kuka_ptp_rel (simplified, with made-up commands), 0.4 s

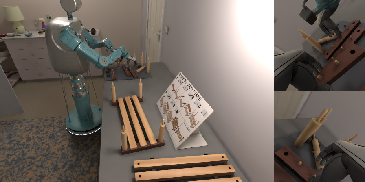R joints 47 3 -53 76 8 -73 45, 562 0 69, 0 0 -100, 99 13 0, 43, tips 15 18 125, 22 76 126, 4 75 125. L joints 29 31 -49 122 9 -88 53, 433 134 92, 0 0 -100, -100 4 0, 32, tips 15 -22 124, 22 -69 125, 4 -70 125. Torso joints 335. Base. Camera 324 -1485 767, 16 82 -55, 98 -19 0

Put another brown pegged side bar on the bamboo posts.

R: PTP_REL {A1 -1.14, A2 -1.93, A3 -0.96, A4 -5.07, A5 -2.05, A6 4.37, A7 1.12}
R: GRIP(42.8)
L: GRIP(17.5)
